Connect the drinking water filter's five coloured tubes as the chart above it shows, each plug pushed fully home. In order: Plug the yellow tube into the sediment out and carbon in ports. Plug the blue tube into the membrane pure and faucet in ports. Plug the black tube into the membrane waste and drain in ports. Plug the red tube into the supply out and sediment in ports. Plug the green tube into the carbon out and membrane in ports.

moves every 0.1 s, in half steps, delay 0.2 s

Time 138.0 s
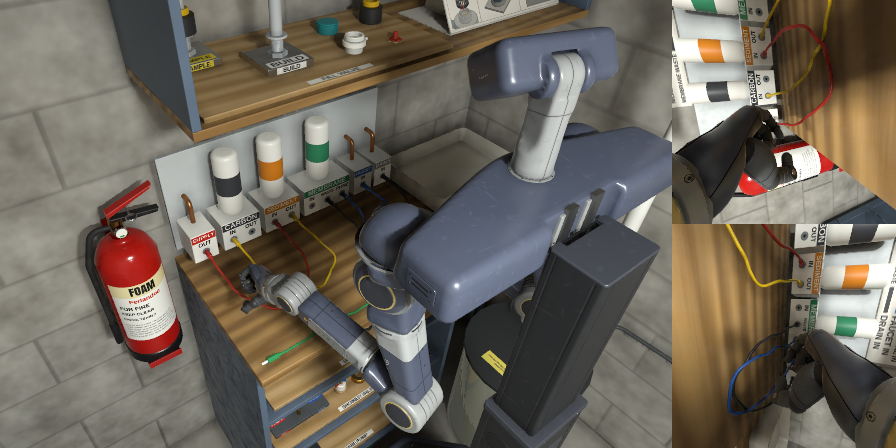C540 R543737524531568566410500543013t517527607i517567607m506544574r490540566l479539559e617721445 L448739457427568499501500400013t518473606i517433607m506457574r490459566l479461559e539720381

R593516493499536498500e517484443 L536516452500468500500
R587518491499536498500 L535518454499468498500
R579518490500536500500 L534518457500468500500
R570518490502536499500 L530520459498466501500
R561520489501536497500 L526520465498466501500e540482507
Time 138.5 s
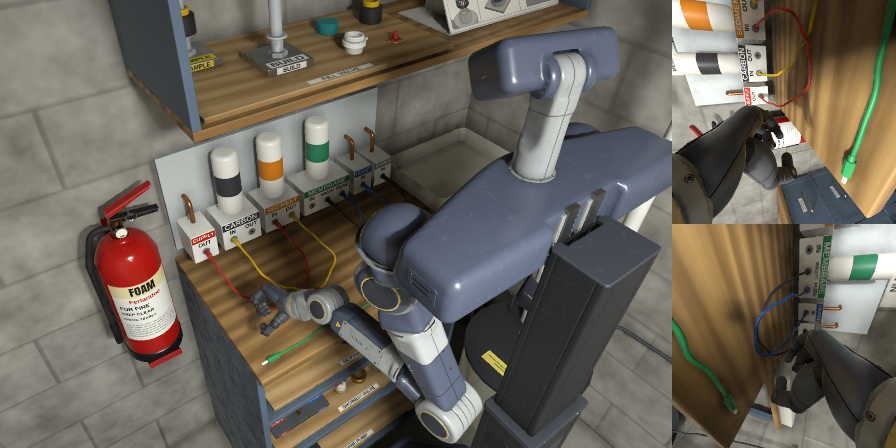C540 R568742521551569552429500570013t517527607i517567607m506544574r490540566l479539559e622717430 L458744443431569478531500405013t518473606i517433607m506457574r490459566l479461559e554713375

R549522488499534498500 L523522468500468500500e523488503
R535522485500534500500 L519522472500468500500e509494501
R524518485500530500500 L513518479500472500500e498500501
R512508493499516498500 L506508489e496502500
L503502497500496500500
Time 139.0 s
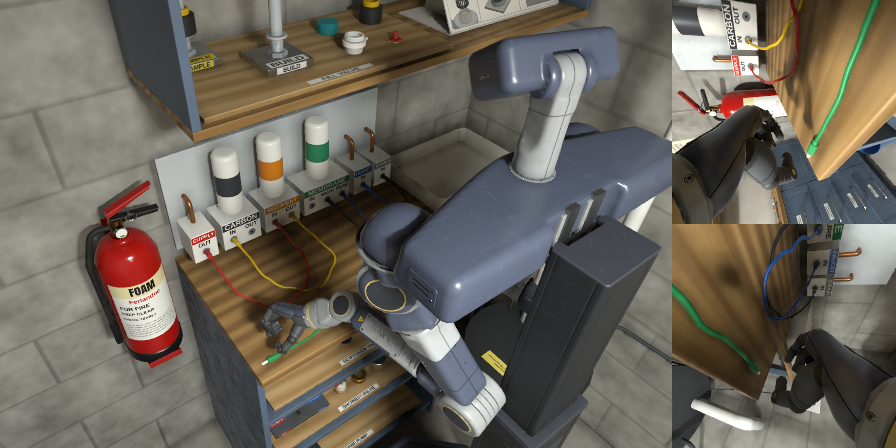C540 R581748517565568532456500590013t517527607i517567607m506544574r490540566l479539559e621717428 L464750434441569458558500419013t518473606i517433607m506457574r490459566l479461559e560710376

hold
R501500497500500500500
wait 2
R500498500
L499498498
L497500499
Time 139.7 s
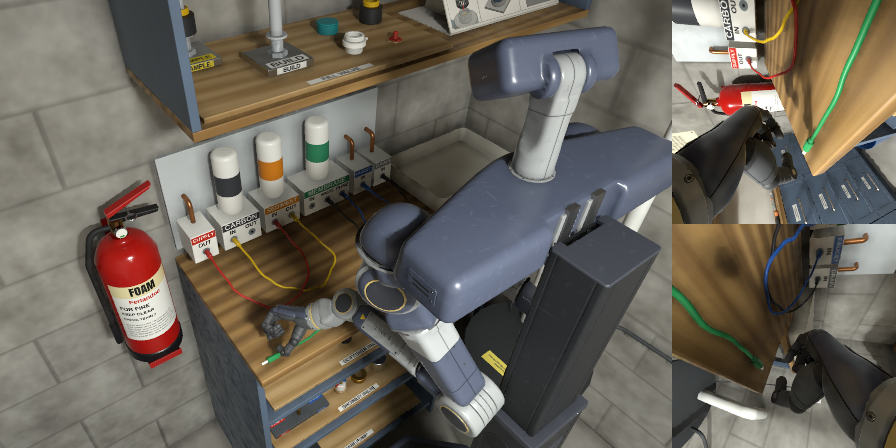C540 R581748517566568532456500590013t517527607i517567607m506544574r490540566l479539559e620717429 L464750434441568457559500419013t518473606i517433607m506457574r490459566l479461559e560710376

L497502499
hold
hold
R501514502500486500500 L501516493500498500500
R502530504500474500500 L502534488500496500500
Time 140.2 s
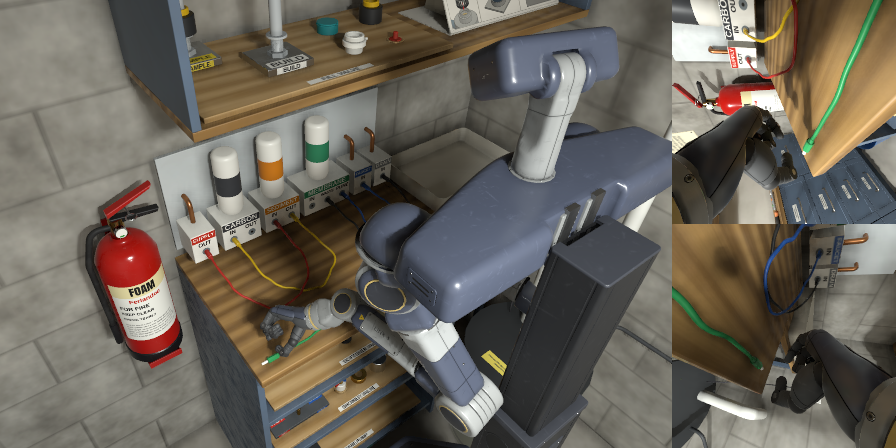C540 R581747517566568532456500590013t517527607i517567607m506544574r490540566l479539559e620717429 L463750434441568457559500419013t518473606i517433607m506457574r490459566l479461559e560711376

R503546501501476502500 L502540490
R502554499501486502500 L502538495
R502548499500494500500 L502532499
R500534500 L500524500
R499518498 L500514500
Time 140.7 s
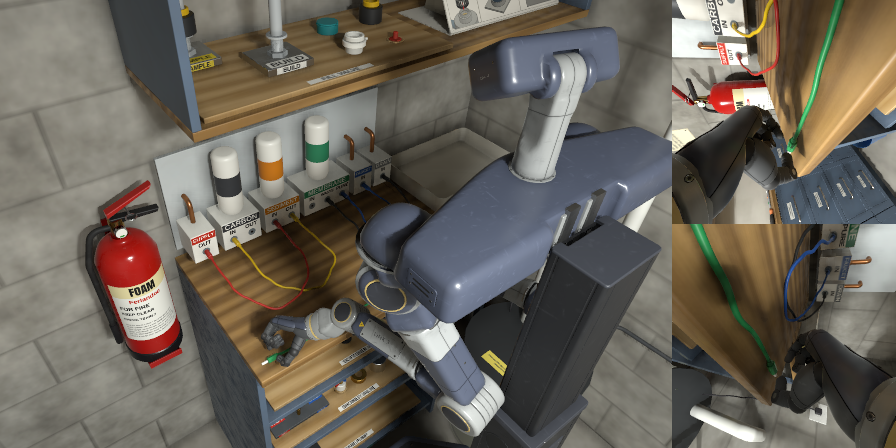C540 R581758518560568542443500582013t517527607i517567607m506544574r490540566l479539559e623714423 L464759432442568456560500420013t518473606i517433607m506457574r490459566l479461559e560711377

hold
hold
hold
R499504498t501504500i500495500 Lt501495501i501504501
R499502498
Rt501504500 Lt501496500i501505500
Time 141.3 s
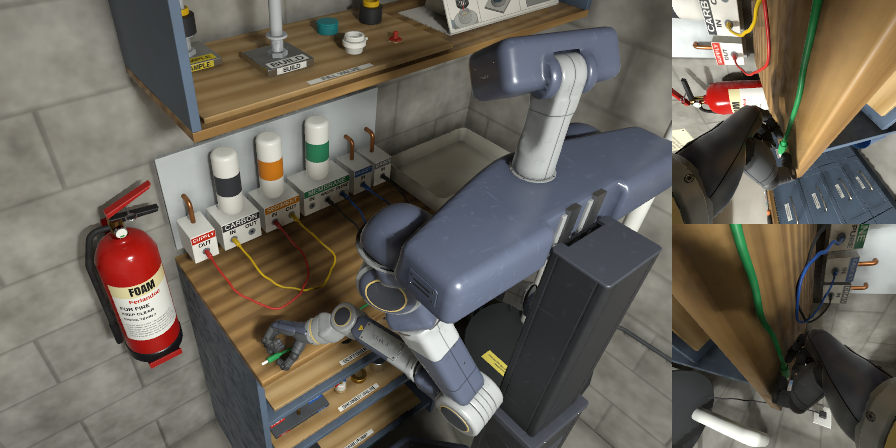C540 R581761518560568542442500582013t516528606i517567607m506544574r490540566l479539559e623714423 L464761432442568456560500420013t517473606i517434607m506457574r490459566l479461559e559711377

Ri501495500 Li500506500
Rt501502500 Lt500498500
Ri501495500 L503504497i500505500
Rt500502500i500495500 Lt501497500i501505500
Rt500503500i500495500 Li501506500
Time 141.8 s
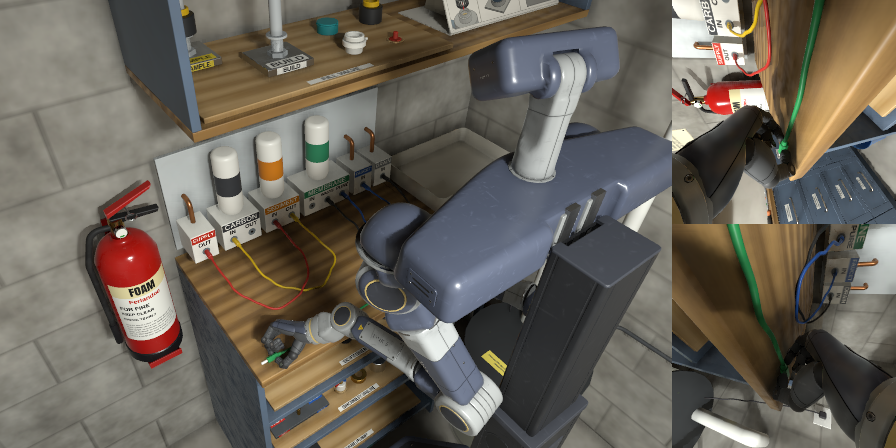C540 R581761518560568542442500582005t517533606i518562608m506543574r490540566l479539559e623714423 L463761433441568456560501420004t517467607i518439608m506457574r490459566l479461559e559711377

Ri500495500 Lt501498498i501504498
Rt501502498i501496498m500500499r500500499 Lt501489493i502512492m500500498r500500498l500499498
Rt502511494i503488493m500500497r500500497l500501498 Lt502481489i504518487m500500497r500500497l501500497
Rt503518489i504481487l500500497 Lt503479488i505520486m500500497r500500497l501499497
Rt503519488i504480486m500500497r500500497l501500497 Lt503478487i505521486m500500497r500500497l501499498
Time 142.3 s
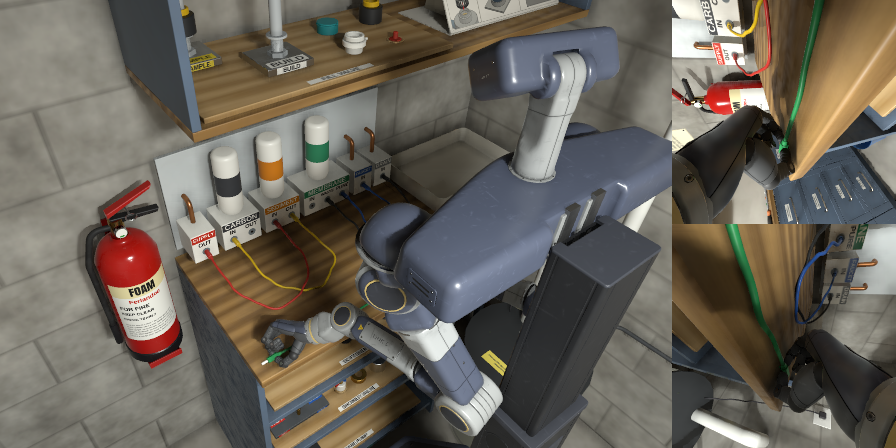C540 R581761518560568542442500582002t517534606i518559608m506543574r490540566l479539559e623714423 L463761433442568456560501420002t518466605i518441608m507457573r490459565l478461558e559711377

Rt503520488i503479486m501500497r500500497l501500498 Lm500500497r500500497l500500498
R499502498m501500497r500500497l501501498 L502502499m500500497r500500497l500500498
R490486507500494500500m500500497r500500497l500500498 L496486511498504501500i505522485m500500497r500500497l500500498
R477468517500488500500m500500497r500500497l500500498 L488468527498512501500
R463454525500478500500t503519488i504480486m500500497l500500498 L482456540500522500500t502480487i504520485m500500497r500499497l500499498
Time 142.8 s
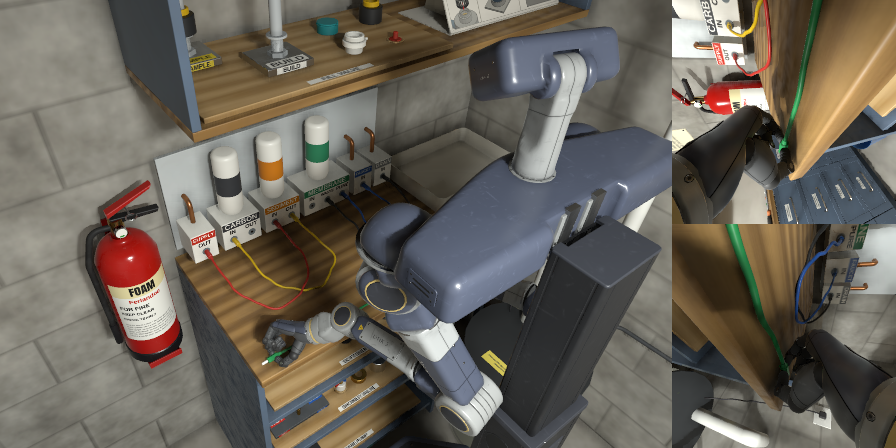C540 R580760519559568543441500581001t517535606i518559608m507544568r491540560l479540554e623715424 L463760433441568457559500420002t518466606i518442609m507457567r490460560l479460554e559711377

R454454524500468500500t502515491i503484489m500500497r500501497l500501498 L483456547500532500500t502484491i504516489m500500497l500499498
R449456524500464500500t502510494i502488492m500500497l500501498 L485458550500536500500t501489494i502512492m500500497r500499497l500499498
R448460525500464500500t502512493i502486491 L484460553500536500500t501487493i503514491m500499498
R443464525500464500500t502514492i503484490m500501498r499501499l500501499 L483462557502536499500t502485491i504516489r499499499l500499499
R437466525500464500500t502516490i503483488 L484466559502538499500t502483489i504518487m500499500r499498500l500499500
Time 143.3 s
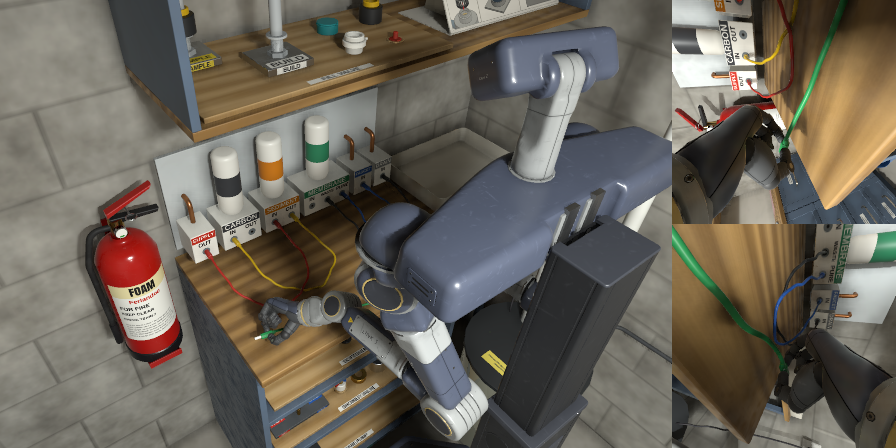C540 R568749526546568556423500563001t517535606i518559608m507544564r491541557l479541551e622717430 L459749446432568472538500407002t518466606i518442609m507456563r490459556l478459551e550715376

R432470525501464502500t503518489i501481486r499502499 L483470562500538500500t503481488i505519485
R432474523501464502500t504520488i503479485m500501500 L485474565500536500500t503479487i505521484
R432476523500464500500 L487478566500536500500
R430478524500464500500t503521487i505480485 L489480566500538500500
R426484521500464500500 L487482566502538499500t503479486
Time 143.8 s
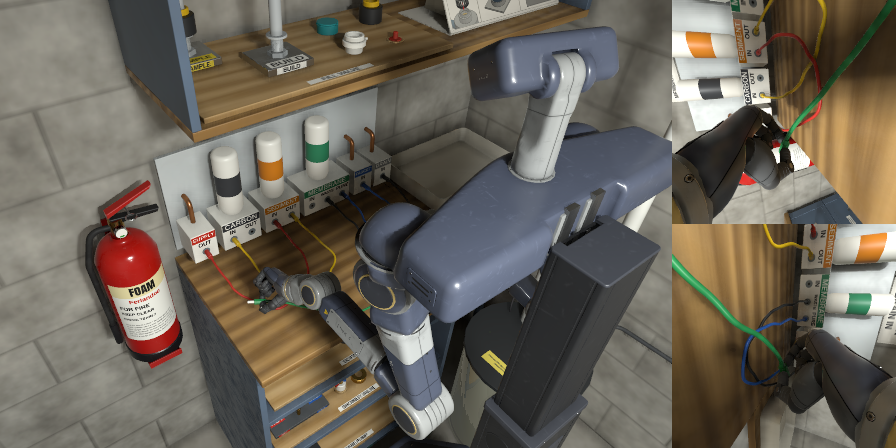C540 R547740534522568570405500530002t518535606i518558608m507545562r490542556l478542551e617721442 L453741466427568500500500400002t518465606i518442609m507455563r490457556l478458551e535720382

R426486521501464502500 L487484566502536499500
R425490519501464502500 L490488568500536500500
R427492518500464500500 L490492568500538500500
R427496518500462500500 L491496565502538499500
R429500517499462503500 L490500563502536499500
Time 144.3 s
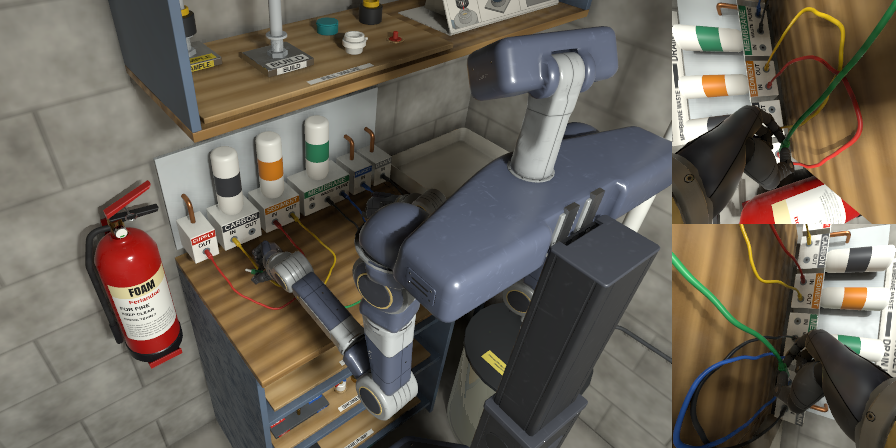C540 R525737541498568573400501497002t518535606i518558608m507545562r490543556l478542551e608722458 L450737487431568525465499406002t518465606i518442609m507455563r490457556l478458551e521722394

R431502517499464503500 L492504562500536500500
R430506515500464500500 L494504561500538500500
R434510513500464500500 L495508559502538499500
R438514512500464500500 L493512555502536499500
R441516510500462500500 L494516551500536500500
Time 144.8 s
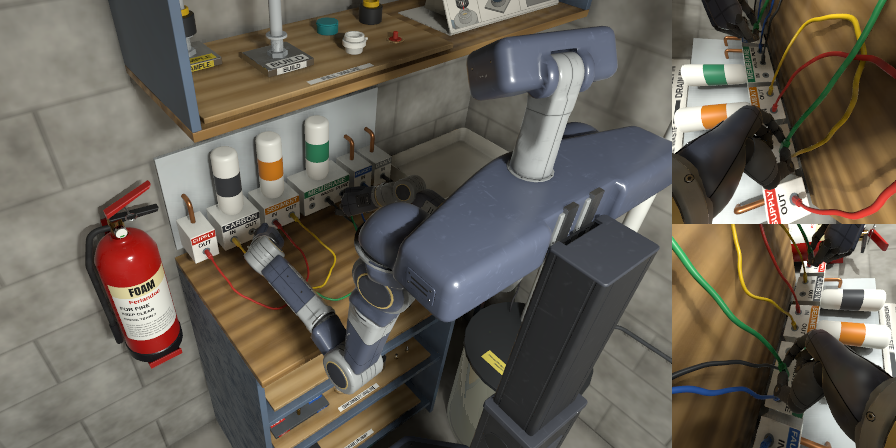C540 R504739545473568568407500463002t518535606i518558608m507545562r490543556l478542551e599719475 L448739505445568548435500424002t518465606i518442609m507455563r490457556l478458551e505719406

R445518509498464501500 L496518547500534500500
R456518508499476503500 L500520539500524500500
R467518503501488502500 L500516530500514500500t502481488i505520485
R482510499500494500500t503519488i505481486 L502508514t501483490i504518487
Rt502515491i504485489m500500499r500501499l500501499 Lt501487493i503515490m500499499r500499499l500500499
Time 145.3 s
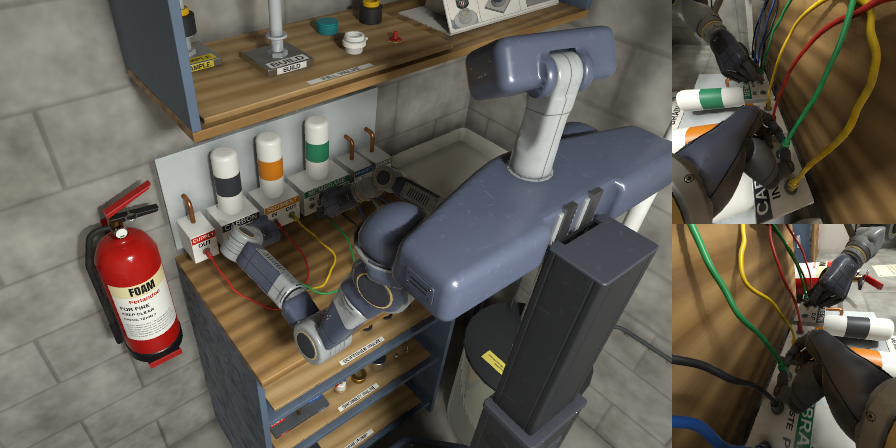C540 R490744548457568559419500441002t518535606i518558608m507545562r490543556l478542551e591712488 L447744518458569559418500443002t518465606i518442609m507455563r490457556l478458551e493712416

Rt501511494i502489492 Lt500491495i502511492
Rt501509495i502490493 Lr500500499
Ll501500500
Ri502490494m500500501l500499501
R500498500
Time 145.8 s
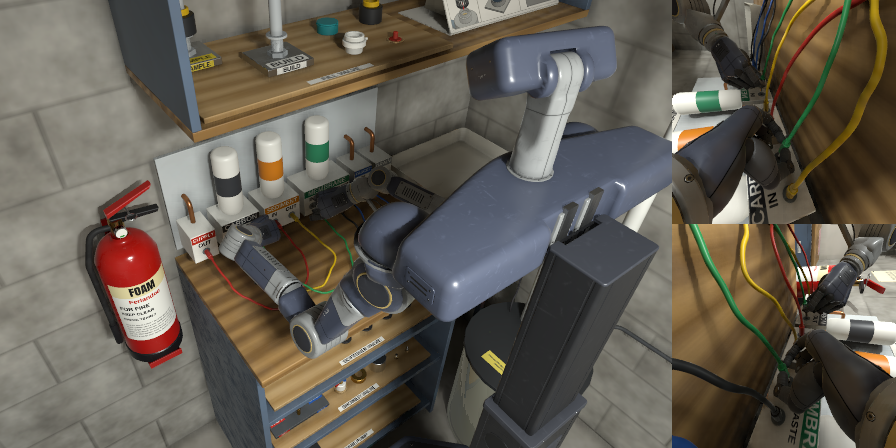C540 R489744548456568558421500439002t518534606i518558608m507545561r490543555l478543550e590711488 L447744519459569560417500444003t518466606i518442608m507454562r490456555l478458550e493712416

R498498501
hold
hold
hold
R499500498t501508497i502491495r500500501 L501500502t500492496i502509494m500501501r500500501l500500501
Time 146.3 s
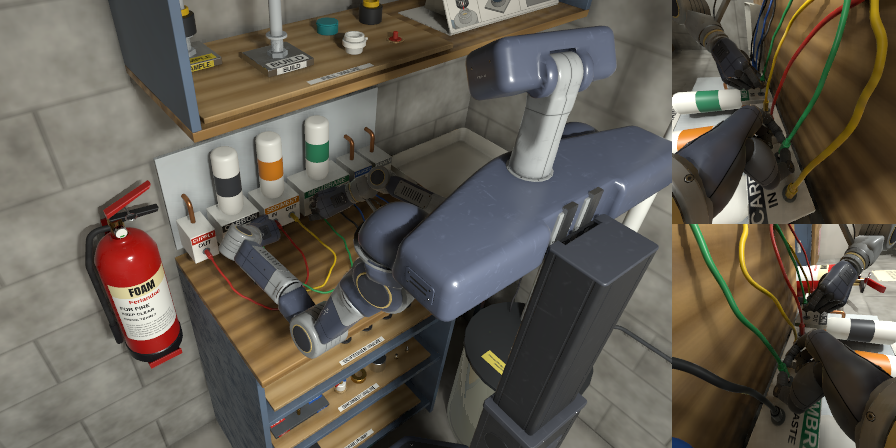C540 R488744548456568558420500439002t518534606i518558608m507545562r490543555l478542551e590711489 L447744519459569560417500444003t518466606i518442608m507454562r490456555l478458550e493712416

R498500501t500507497i501492495 L500500504i502509495
R497498503i501493496 L499498507t500493497i502508495
R495498504t500506497 L499498507t500494497
R494498507i501494496 L496498506i501507495
R494498507 L494496507i501507496
R494492507t500505498 L495490509i501507496
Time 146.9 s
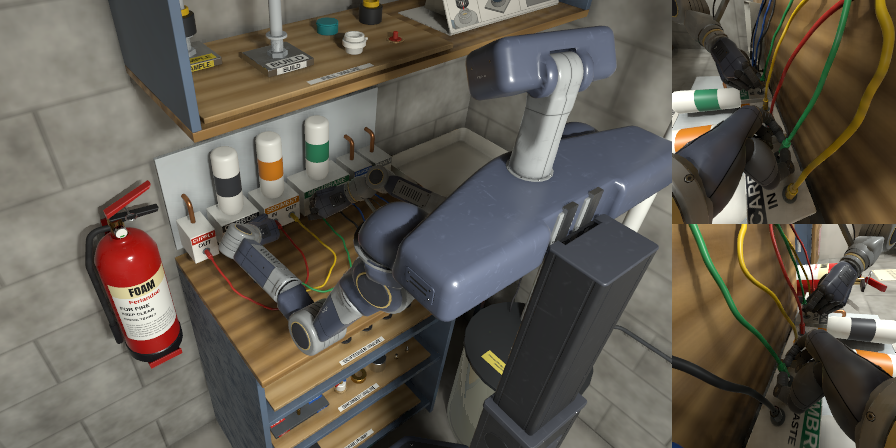C540 R487745550456569558420500439003t518534606i518558608m506545562r490543556l478542551e588710490 L447745521459569560417500444002t518466606i519442608m507455563r490456556l478458551e492711418

R496490506 L494486511t500492497i502509496
R495490509t500506498 L496488511t499494497i501507496
R496494511t500508497i502493496 L496492511t500492497i501508496
R497496508t500509496i502492496 L497498508t500491496i501509495
Rt500510495i502491495 Lt500489495i502510494
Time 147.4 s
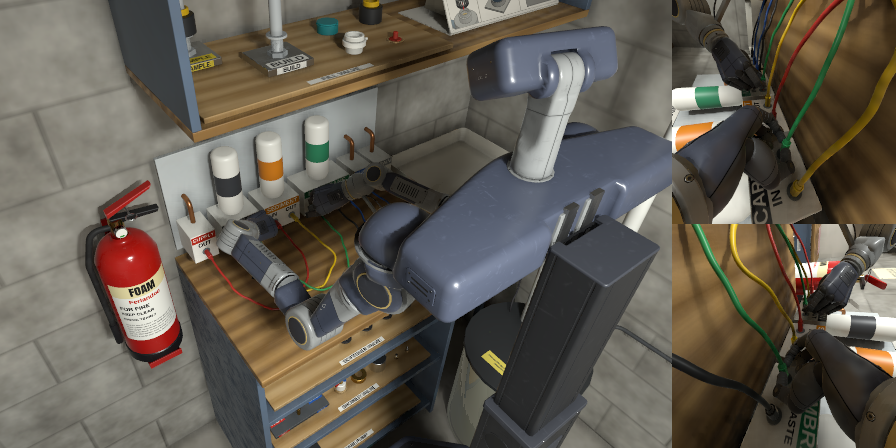C540 R486743551456569558421500439003t519534606i518558607m507545562r490543556l478542551e587708492 L445743522459569560417500444003t518466606i519443608m507455563r490456556l478458551e490709420

Rt500511494i501489494 Lt500488494i502511493
Rt500513493i501488493 Lt501487493i502512493
hold
Rt500510495i502491495 Lt501490495i502509495
R502498499t500503499i501497499 L502498499t500496498i501503498
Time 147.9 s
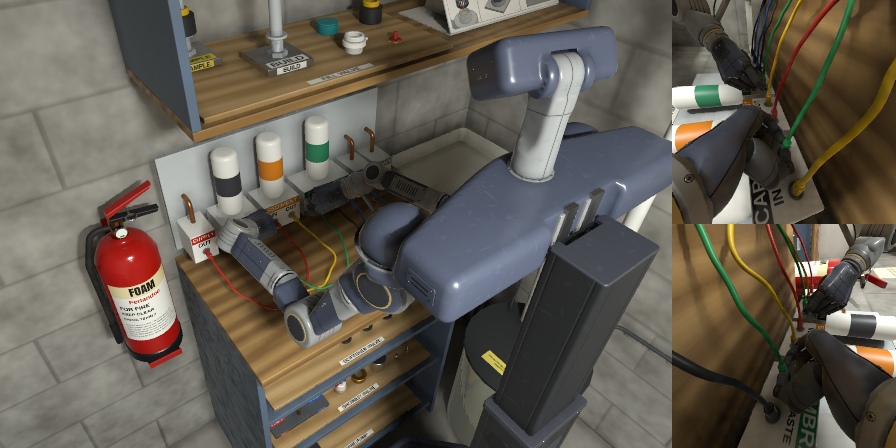C540 R485743552456569558421500439003t518534606i518558607m506545562r490543556l478542551e586708492 L445743523459569560417500444002t518466607i519443607m507455563r490456556l478458551e490709420

R505498496t500499500i500501500 L505500496t500501500i500499500
R512502486t500497500i499502500 L511504484t500503500i499498500
R517504479t500497501i499503500 L518506475t500504500i499497500
R514502483t500498500 L514504481
Rt500500499m500500501 Lt499500500i500497500m500500501r500501501l500501501
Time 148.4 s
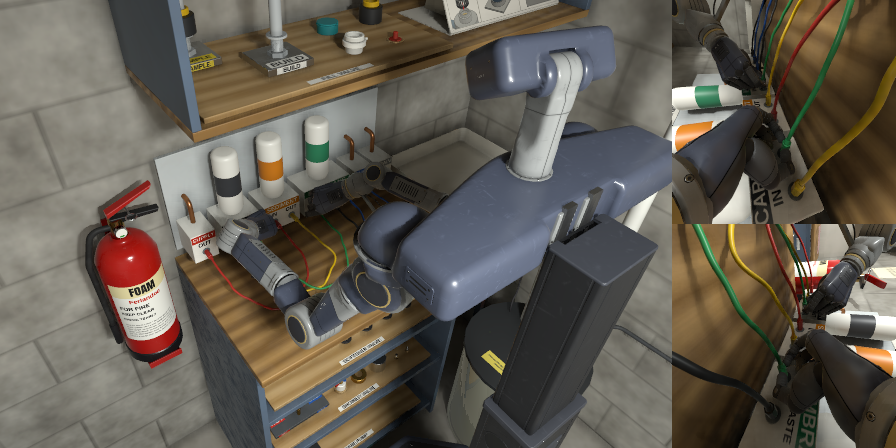C540 R487744550456568558420500439006t518531607i518560608m507545562r490543556l478542551e589710490 L446744521459569560417500444006t518469607i518441608m507455563r490456556l478458551e492711417

Rt500501500i500501500m500499505r500500503l500499501 L502498499t500498500m500501505r500502503l501502503
Ri500501500m500499506r500498506l501498505 Lm500502507r500504504l501502506
Rm500500506r500499504l501499504 Lm500501507r500502506l500501504
R501498497t499500500m500500506r500498505l500500504 Lm500500506r500500504l500500502
Rm500499505l501499504 Lr500499503l500500502
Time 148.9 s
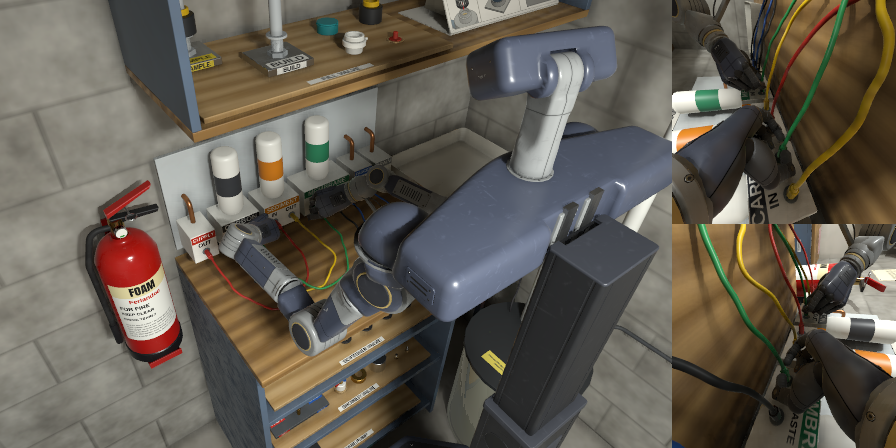C540 R487744549456568558420500439006t518531607i518562608m507544568r490542560l478540554e589710489 L447744520459569560417500444006t518469607i518438608m507457569r490460560l478460555e492711417

Rr500498503l501499504 Lr500500502
Rt500505500i501495500m500500502r500500503 L501498497t500495500i500505500m500500501r500500503l501501503
R504498498r500500502 L501500497
Ri500495500 Li500505500
R504500498t500498499i500499499 Lt500502499i500501499
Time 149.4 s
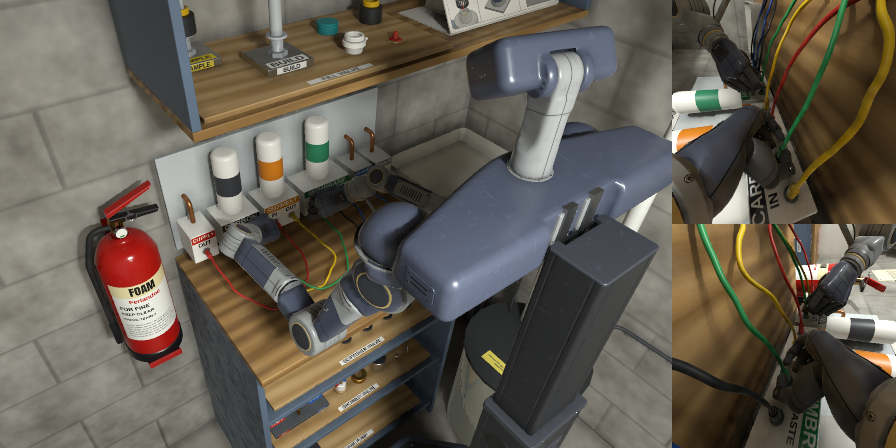C540 R488744549456568558420500439002t518534607i519559608m507544574r490540566l479539559e589710489 L447744520459569560417500444001t518465607i518441608m507457574r490460566l479461559e492711417

Rt501508494i502491494m500500498r500500498l500500499 Lt501493495i502509495m500500499r500500498l500500499
Rt502516489i503484489m500500497r500500497l500500497 Lt502484490i503516490m500500497r500500497l500500497
Rt503522486i504480486m500500497r500500497l501500497 Lt503478486i504519486r500500497l501500497
Rm500500497r500500497 Lm500500497r500500497l501499497
R501498497t503522486i504479485m500500497r500500497l501501498 L502498499t502477485i503521485m500500497r500500497
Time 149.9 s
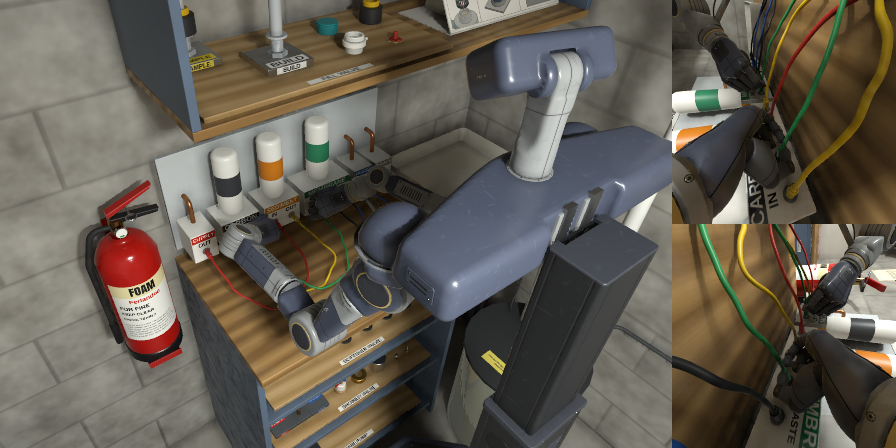C540 R488744549456568558420500439001t518534606i520558608m507544572r490540564l479539557e589710489 L447744520459569560417500444001t518466606i519442608m507457572r490460564l479461557e492711417

R498498501m500500497r500500497l501501498 L499498503i504521485m500500497r500500497l500500498
R494498507m500500497r500500497l500500498 L496498506m500500497r500500497l500500498
R490496513t503522485m500500497r500501497l500500498 L490496513
R486496519 L486496519m500500497r500499497l500499498
R482496525m500500497r500501498l500501498 L482496523
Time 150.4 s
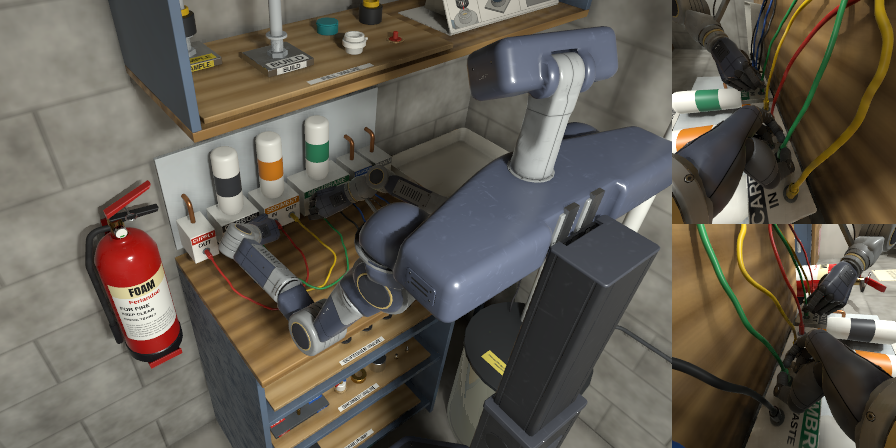C540 R488744549456569558421500439002t518534607i518558608m507544567r490540559l479540554e588710490 L447744520459569560417500444001t518466607i519442608m507457567r490460559l479460554e491711418

R483496527 L481496526
R482498529 L481498526t500477484i504520487m500499498r500499499l500499499
R482498529i504481488m500501499r499501499l500501499 L482498523
hold
R490500517 L484496513m500499499r499499499
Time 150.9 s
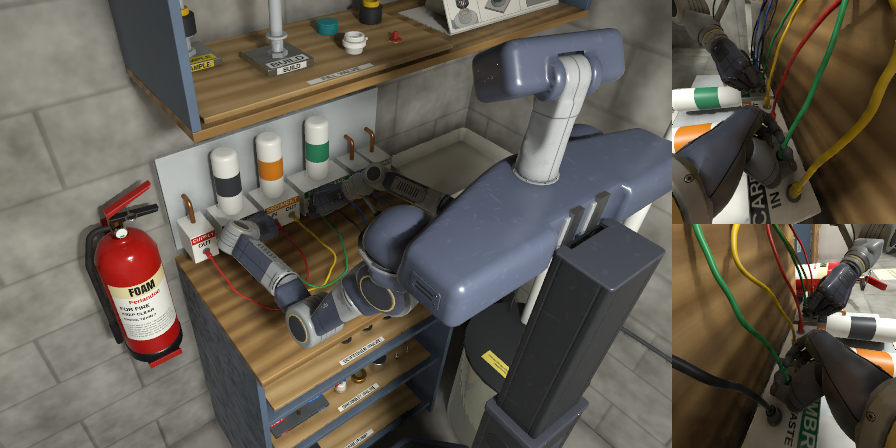C540 R486744551456569557421500439002t523534607i519556606m507544564r490541557l479541552e585707493 L446744522460569560417500444000t522465606i519444605m507456564r490458557l478459552e489708421

R499502507r500501499 L491498504
R504502500 L497498497
R504502500 L497498497
hold
R503500501
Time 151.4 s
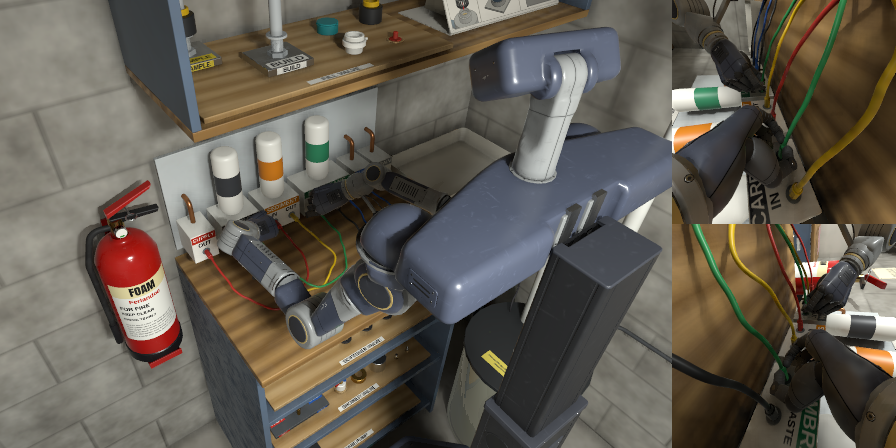C540 R486744551456569558420500439002t523534607i519557607m507545563r490542556l478542551e587708491 L446744522459569560417500444000t522465607i519444606m507455562r490457556l478458551e490710419

L496498500
R501500502t499516490i503486492 Lt500479485i504519488
Rt500504498i501496498 Lt498488492i501509494m500501504r500501502l500500501
R504492500t500499500i500501500 L498490496t497504499i499492500m500501508r500501504l501502503e493500494
R514474492t501497500i500502500 L505470487t496514500i498482501m499500508r500501506l501502505
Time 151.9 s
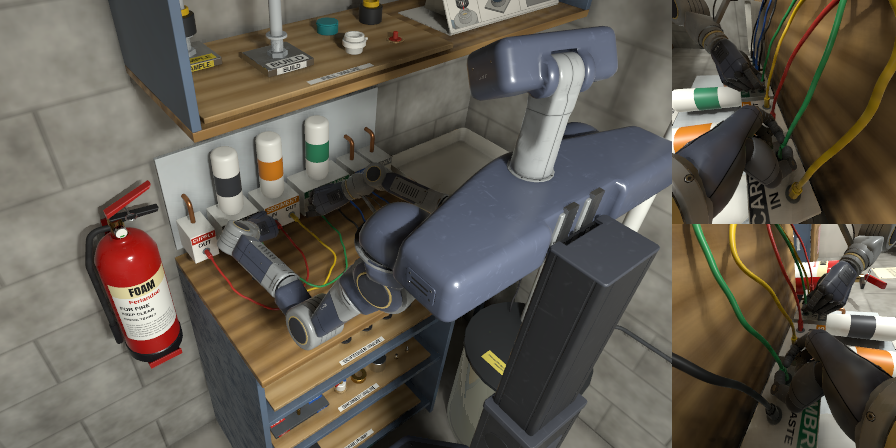C540 R486744551456569558420500439002t522534607i519557607m507545563r490543556l478542551e587709491 L446744522459569560417500444000t522465607i519444606m507455563r490457556l478458551e490710419

R531454482501504502500t500495501i499503499 L519452472503496501500t495517501i497481501m499500507r500501504
R556446474501516502500t500494500i499506500m500500501r500500501l500500501 L533446455501484502500t497512501i499489501m500500505r500500502
R577446471500526500500t496488499i498514500m500499505r500500503l500499504 L542446447500474500500t499505499r500500502l500500502
R587452474500528500500t495490499i498514501m500500506r500499504l500499503 L543452442500472500500
R591462478500526500500t496492500m500500506r500498506l501498505 L542462441500474500500r500500502l500500502
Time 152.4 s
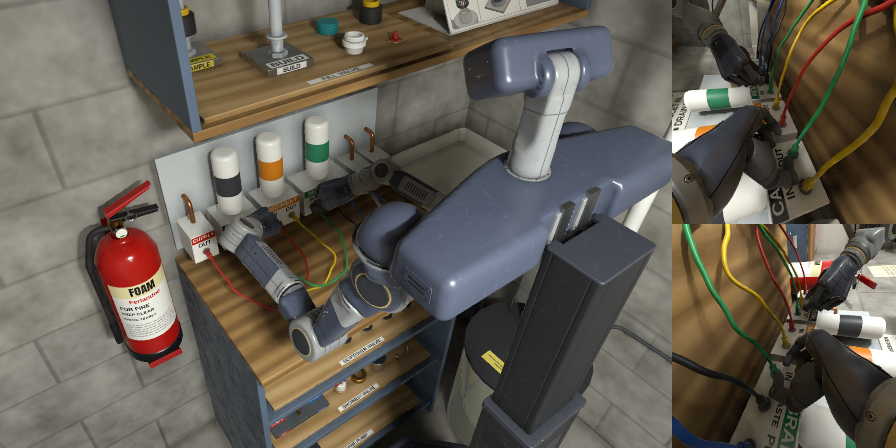C540 R495734548460568562416500446010t522528607i518562607m507545564r490542556l478542552e595715483 L450734515454568557422500437025t516481607i516425608m506456574r490459562l479460556e497716410

R593470479499522498500t497497500m500500506r500499504l500500503 L541468443500478500500r500500502
R594474481499522498500m500499505r500500503l500500503 L541474443500480500500
R597478482499520498500r500500502 L540478441500480500500l501500501
R597482482499518498500r500500502 L540480441500482500500r500501501
R590484485500516500500r500500502l501500501 L536482447498486501500
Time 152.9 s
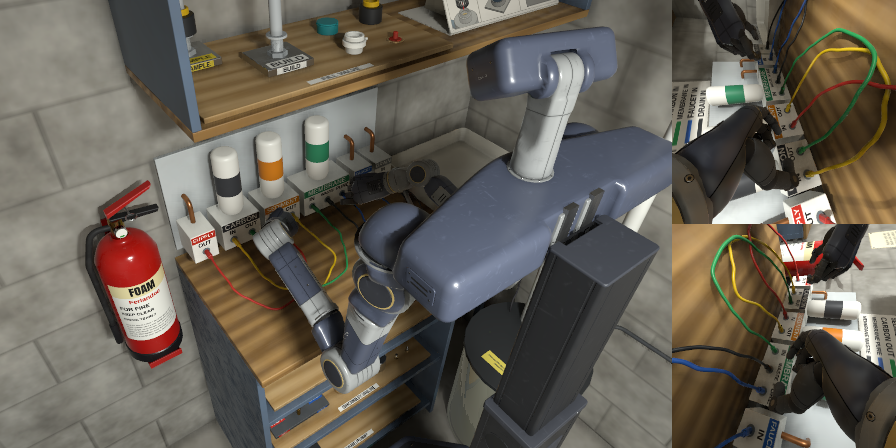C540 R521725542475568569406500466025t517519607i516575608m507544573r490541563l478540557e606721466 L461725498442568546438500421026t517481606i517425608m506456575r490459565l478461559e513722399

R569488488500512500500 L530486459498490501500
R536496493r500499501 L515494478500494500500
R510500498l500499501
L498500501
hold
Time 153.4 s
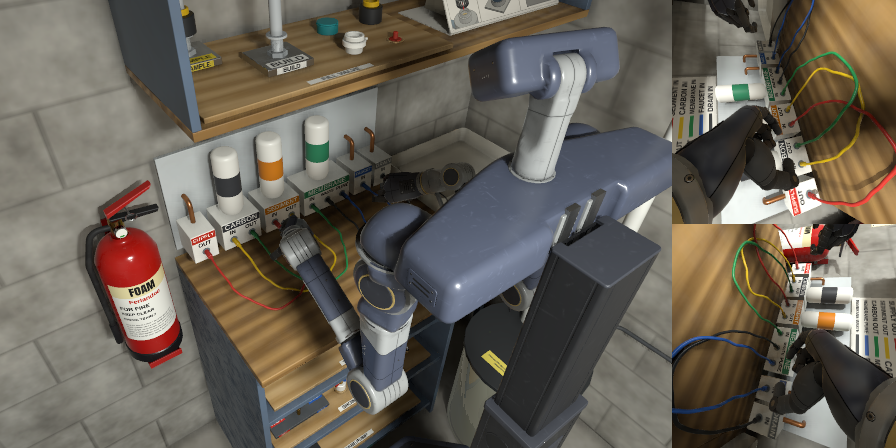C540 R538722539482568571403499476025t517519607i516575608m507544574r490540566l479540559e609722457 L468722488438568539447500415026t517481606i517425608m506456575r490460566l479461559e521722393

hold
hold
R503498497 L505498496
R501498497
R501498497
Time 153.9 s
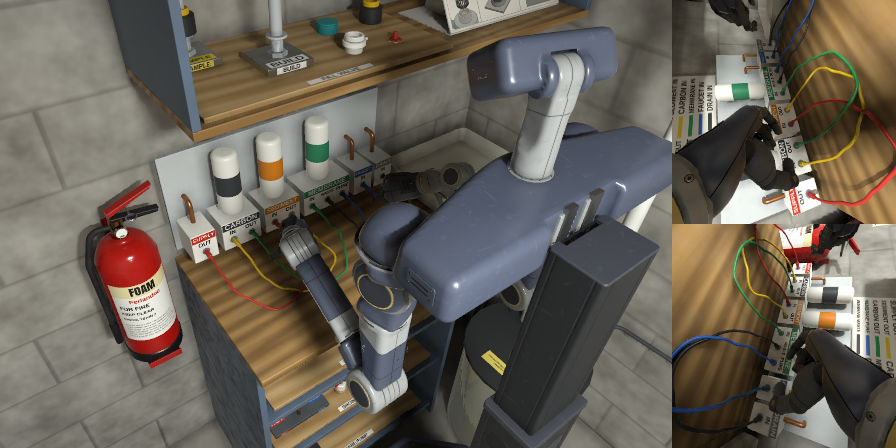C540 R538722539482568571403500476025t517519607i516575608m507544574r490540566l478539559e609722457 L468722488438568539447500415026t517481606i517425608m506456575r490460566l479461560e521722393

L502500499
hold
hold
hold
hold
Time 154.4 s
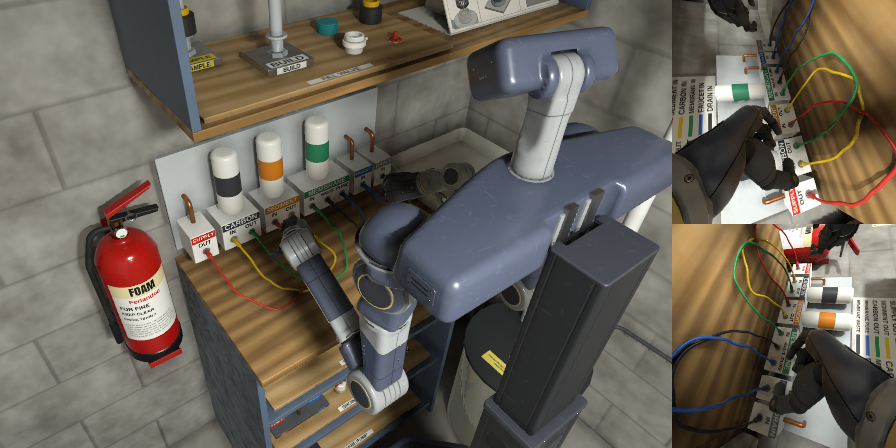C540 R538722539482568571403500476025t517519607i516575608m507544574r490540566l478539559e609722457 L468722488438568539447500415026t517481606i517425608m506456575r490460566l479461560e521722393

hold
hold
hold
hold
hold
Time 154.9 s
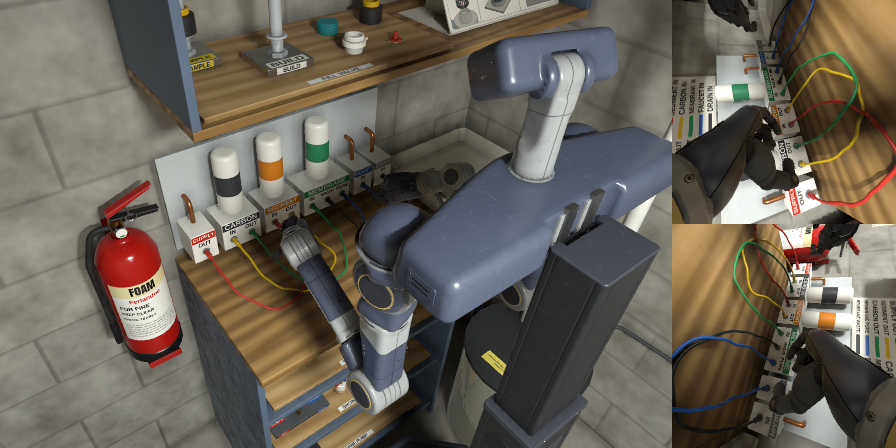C540 R538722539482568571403500476025t517519607i516575608m507544574r490540566l478539560e609722457 L468722488438568539447500415026t517481606i517425608m506456575r490460566l479461560e521722393

done
